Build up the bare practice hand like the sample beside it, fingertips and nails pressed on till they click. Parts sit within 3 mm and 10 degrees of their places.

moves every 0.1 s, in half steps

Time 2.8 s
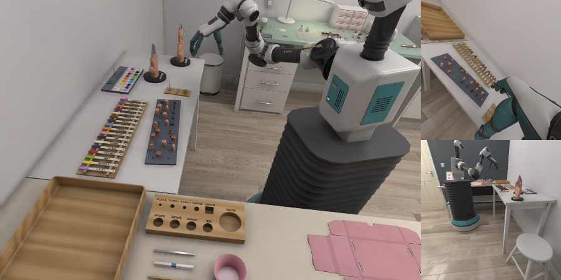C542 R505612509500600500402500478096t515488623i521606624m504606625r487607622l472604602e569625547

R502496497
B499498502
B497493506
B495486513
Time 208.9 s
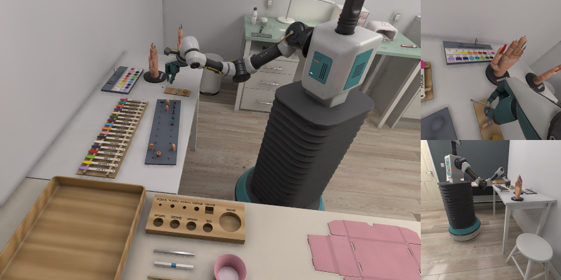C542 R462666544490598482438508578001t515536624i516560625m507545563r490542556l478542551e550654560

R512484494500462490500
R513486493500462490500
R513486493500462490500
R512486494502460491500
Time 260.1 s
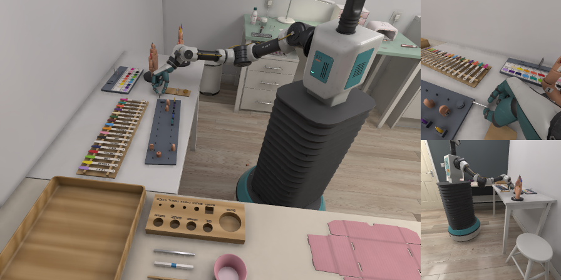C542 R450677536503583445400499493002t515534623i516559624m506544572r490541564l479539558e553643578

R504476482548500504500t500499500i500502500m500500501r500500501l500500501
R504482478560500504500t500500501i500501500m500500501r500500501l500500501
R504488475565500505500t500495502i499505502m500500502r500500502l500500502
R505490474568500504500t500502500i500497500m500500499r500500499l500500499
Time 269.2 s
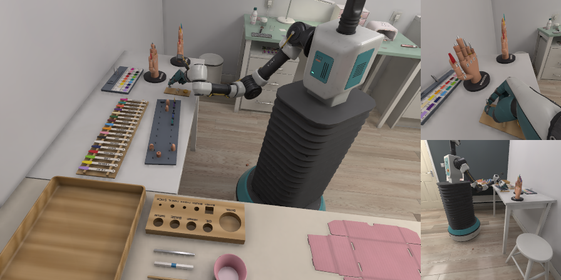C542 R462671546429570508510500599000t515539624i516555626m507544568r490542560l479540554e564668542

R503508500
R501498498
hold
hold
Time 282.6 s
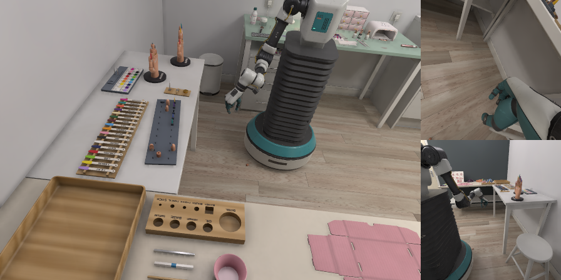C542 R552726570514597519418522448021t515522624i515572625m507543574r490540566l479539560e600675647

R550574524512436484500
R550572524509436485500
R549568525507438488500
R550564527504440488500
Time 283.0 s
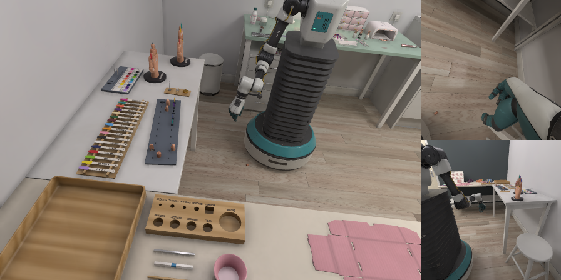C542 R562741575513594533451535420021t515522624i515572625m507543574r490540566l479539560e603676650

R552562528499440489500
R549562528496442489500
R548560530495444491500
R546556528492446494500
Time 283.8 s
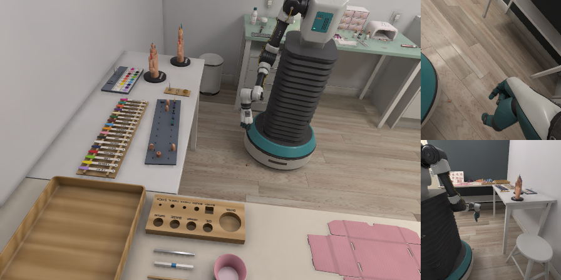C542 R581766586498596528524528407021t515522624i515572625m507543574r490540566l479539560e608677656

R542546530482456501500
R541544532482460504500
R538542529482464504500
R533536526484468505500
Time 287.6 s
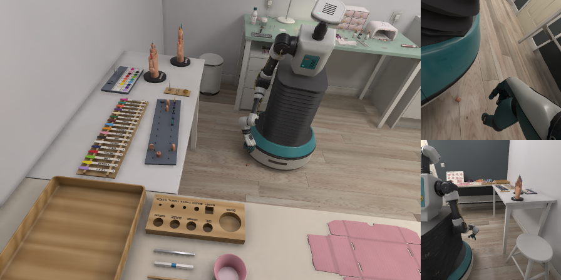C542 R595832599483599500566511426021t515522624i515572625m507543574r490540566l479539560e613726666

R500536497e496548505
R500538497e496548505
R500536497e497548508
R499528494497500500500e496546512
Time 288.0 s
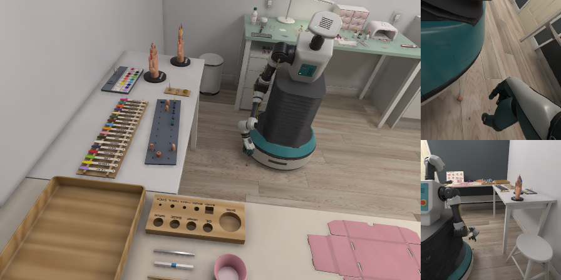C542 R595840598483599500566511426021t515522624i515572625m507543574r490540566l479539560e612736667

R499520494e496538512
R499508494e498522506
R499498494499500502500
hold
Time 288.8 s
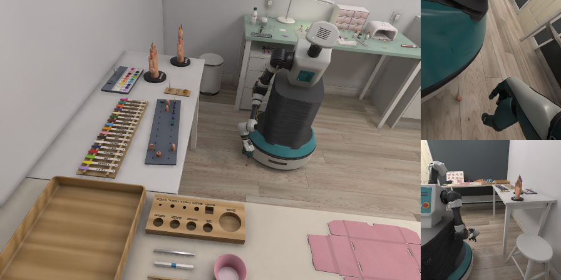C542 R595842597483598499566511426021t515522624i515572625m507543574r490540566l479539560e612741669

R502518501501500498500t501507499i501493499m500500497r500501498l500501498
R503530502502502494500t500501500i499500500m499500500r500501500l501500500
R505538504505502494500r500500501
R509544507505500494500i499503500l500500501
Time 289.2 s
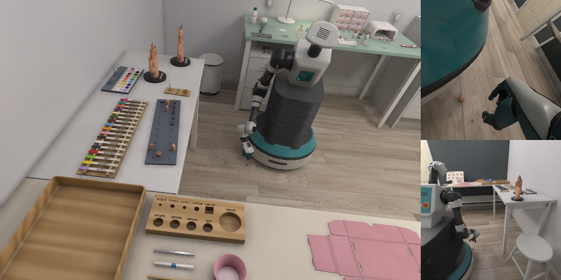C542 R595848597485599501566510426017t515524624i515570625m506543574r490540566l479539559e611743664

R513544510506500492500i500501500
R516542515506502492500
R517540514506502492500
R521540516
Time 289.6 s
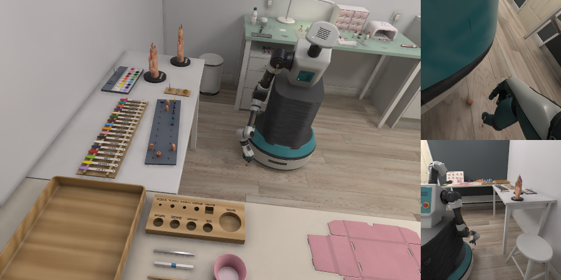C542 R599858600491599505566510425019t515523624i515571625m506543574r490540566l478539560e611746657

R519540515
R518540516
R514538511
R511530509
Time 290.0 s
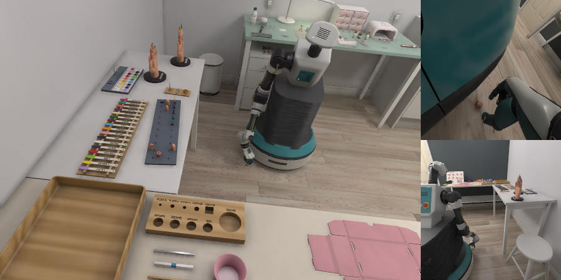C542 R602867603492600505566509426019t515523624i515571625m506543574r490540566l478539560e611747650

R508520506
R503508502
R502502501
hold
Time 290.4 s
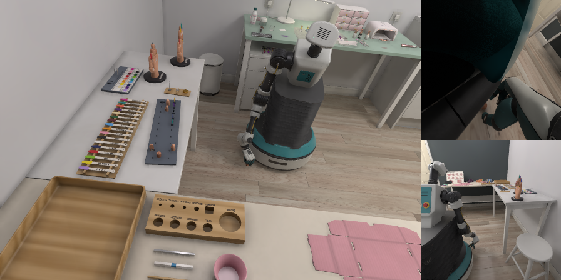C542 R603870603492600505566509426019t515523624i515571625m506543574r490540566l478539560e610748646

hold
hold
hold
hold
hold
hold
R499498502
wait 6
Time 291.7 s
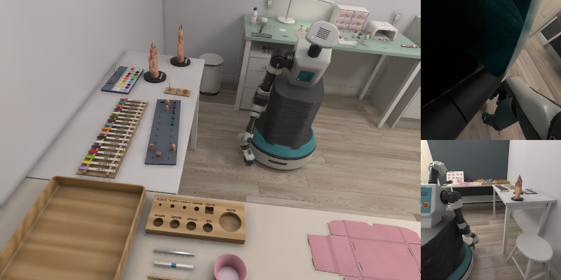C542 R603870603492600505566510426019t515523624i515571625m506543574r490540566l478539560e610748645

R495494496500496500500
R489488494499492502500
R479480494499486504500
R474474500498480506500
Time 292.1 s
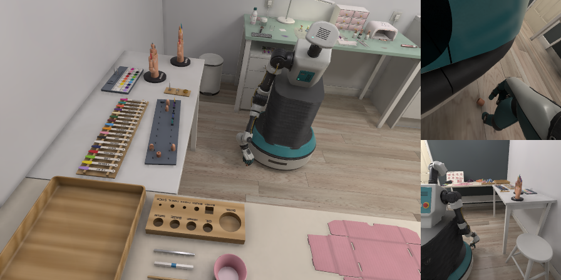C542 R600868603490599504571510431019t515523624i515571625m506543574r490540566l478539560e609748646

R469472504498476506500
R469474514499474507500
R472478523499472507500
R477482530498472509500
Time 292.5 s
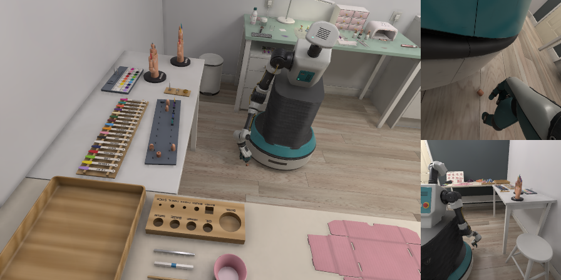C542 R594863606484599501582513445019t515523624i515571625m506543574r490540566l478539560e607746651

R483488535497472508500
R489494537498472506500
R497500533499474507500
R502504527499478507500
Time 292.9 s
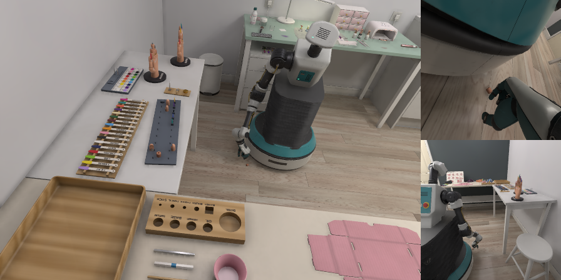C542 R592863612480598496591517461019t515523624i515571625m506543574r490540566l478539560e606745656

R506506518499484504500
R507504511500488503500
hold
R502498501
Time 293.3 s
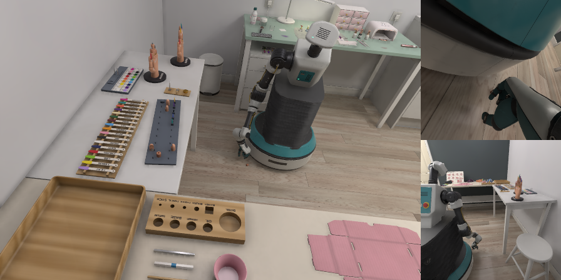C542 R592864614478597495593519468019t515523624i515571625m506543574r490540566l478539560e607745656

R500498500
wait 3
B502502497
B507509486
B515518471
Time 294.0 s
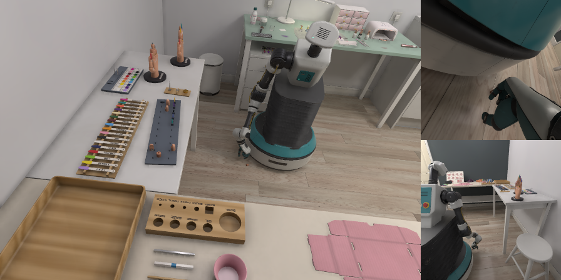C542 R593864614478598495592519467019t515523624i515571625m506543574r490540566l478539560e608745655

B523527456
B530534444
B536540434
B540544427
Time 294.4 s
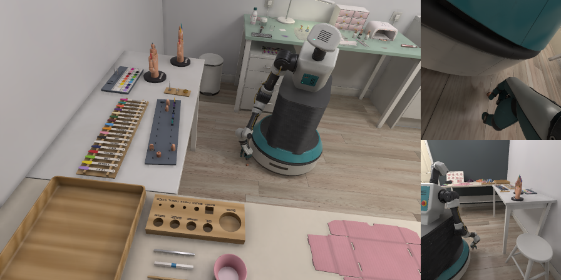C542 R597864612478597498586519453019t515523624i515571625m506543574r490540566l478539560e618746650

B541545425
B541545424
B539543428
B536539434
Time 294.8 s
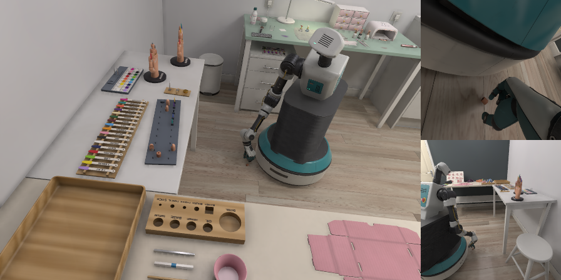C542 R602864607478597503574519436019t515523624i515571625m506543574r490540566l478539560e631746640

B530533444
B522526457
B514517471
B506508487
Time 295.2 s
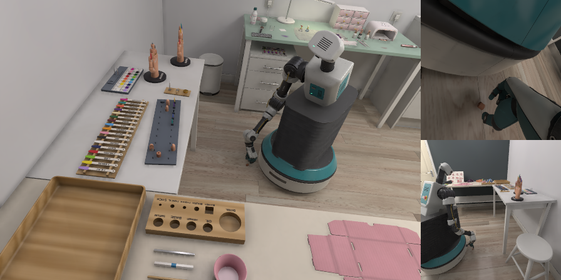C542 R605864604478597506566519427019t515523624i515571625m506543574r490540566l478539560e638745633

hold
hold
hold
hold
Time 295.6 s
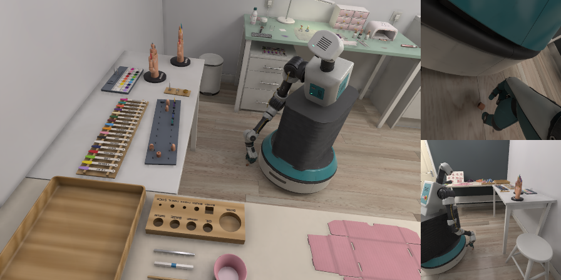C542 R605864605479597506565519426019t515523624i515571625m506543574r490540566l478539560e638745633

hold
R497508498t500502500i500498500
R494520498498498499500t501507499i501494499m500500498r500500498l500500498
R492530497497498498500t500502500i500498500m501500500r500500499l501500500
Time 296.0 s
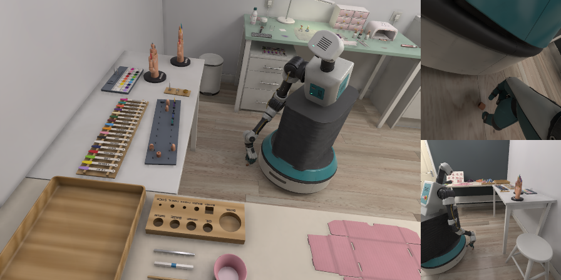C542 R605866604479598506565518426016t515526624i516568625m506543574r490540566l478539559e636746630

R493534499t500505499i500495499m500500499r500500499l501500499
R494530498498500499500t499500500i499500500m500500501r500500501l500500501
R498520499t500505499i500495499m500500499r500500499l500500499
R501508498t500497501i500502501m500500501r500500501l500500501
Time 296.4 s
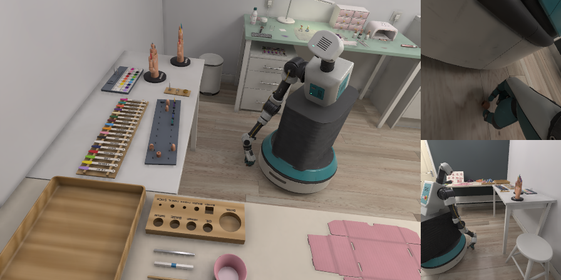C542 R603873604480598504566517426011t515529624i515566625m506543573r490540565l479539559e625748619

Rt500497501
hold
hold
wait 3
R500494500
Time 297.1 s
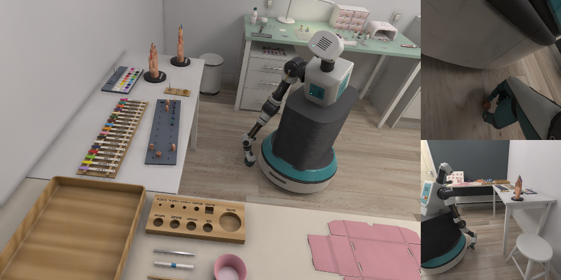C542 R604874604480598504566517426014t515526624i516568626m506543574r490540566l479539560e624748618

hold
hold
hold
hold
R502500501
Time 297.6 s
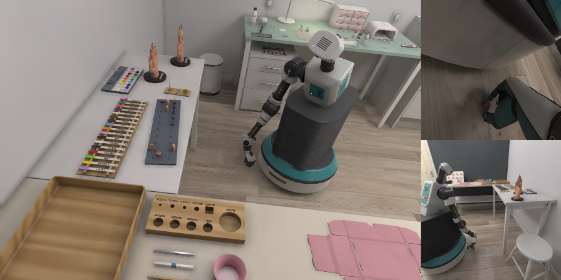C542 R604873604480598504566517426014t515526624i516568626m506543574r490540566l479539560e624748619

R502502501
R498502499
R500500500i499500500
R499494502
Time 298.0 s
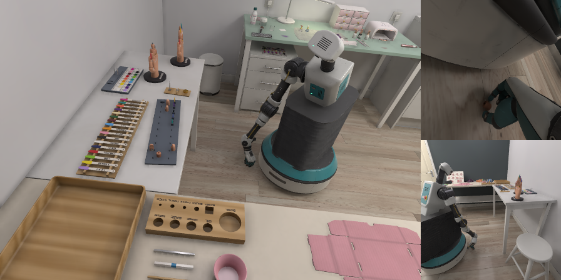C542 R604874603481598504566516426014t515526624i516566625m506543574r490540566l479539560e620747614

hold
hold
hold
hold
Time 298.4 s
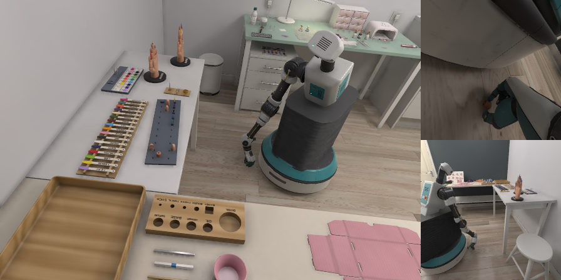C542 R603874604480598504566517426015t515526624i515568626m506543574r490540566l479539560e622747616

hold
Rt500506500i500494500
hold
Ri501493500
Rt500505500i501493500
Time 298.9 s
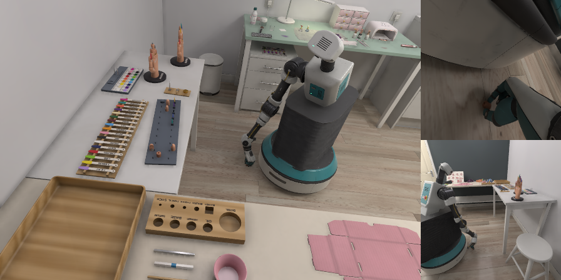C542 R604874604480598504566517426006t515532625i515561626m506543574r490540566l479539560e622747616

Rt500504500i501493500
Rt500501499i500497499
Rt501505498i501494497m500500499r500500499l500500499
Rt501510497i502490496m500500497r500500497l500500497
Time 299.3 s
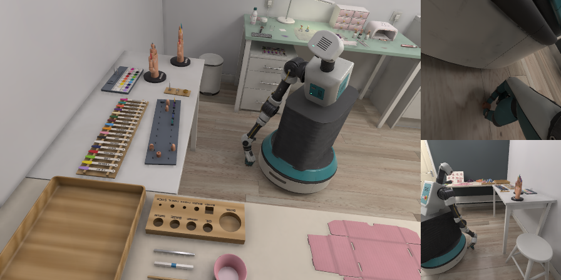C542 R604874604480598504566517426004t515532624i516558626m506543574r490540566l479539560e622747617

Rt501512497l501500497
Rt501511497m500500497r500500497
Rm500500497r500500497l501501498
Ri501491497m500500497l500500498
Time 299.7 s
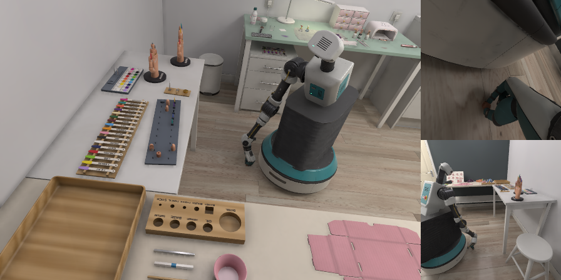C542 R603874604480598504566517426002t515533624i516558625m506544570r491540562l479540556e622747617

Rt502509497m500500497r500500497l500500498
Rm500500497r500500497l500500498
hold
Rm500500497r499501498l500501498
